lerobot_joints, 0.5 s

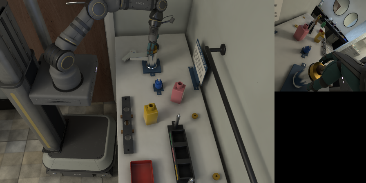R joints -51 52 -32 61 -2 98 132, 471 189 137, 0 0 -100, -30 -95 0, 68, tips 13 -1 104, 18 79 105, 4 80 106. Torso joints 487. Base. Camera 428 -743 1007, -2 60 -80, 100 4 0
{"j1.pos": -51.4, "j2.pos": 52.0, "j3.pos": -31.9, "j4.pos": 61.4, "j5.pos": -2.0, "j6.pos": 97.8, "j7.pos": 132.2, "grip.pos": 85, "thumb_x.pos": 12.8, "thumb_y.pos": -1.3, "thumb_z.pos": 104.5, "index_x.pos": 17.6, "index_y.pos": 79.3, "index_z.pos": 105.4, "middle_x.pos": 3.6, "middle_y.pos": 80.0, "middle_z.pos": 105.7, "t1.pos": 487.1, "forward.pos": 0.0, "left.pos": 0.0, "turn_left.pos": 0.0}

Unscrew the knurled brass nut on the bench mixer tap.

{"j1.pos": -51.8, "j2.pos": 51.6, "j3.pos": -31.9, "j4.pos": 61.6, "j5.pos": -2.0, "j6.pos": 98.1, "j7.pos": 132.4, "grip.pos": 85, "thumb_x.pos": 13.0, "thumb_y.pos": -1.2, "thumb_z.pos": 104.4, "index_x.pos": 17.6, "index_y.pos": 79.5, "index_z.pos": 105.4, "middle_x.pos": 3.6, "middle_y.pos": 79.8, "middle_z.pos": 105.7, "t1.pos": 487.1, "forward.pos": -0.1, "left.pos": -0.1, "turn_left.pos": 0.0}
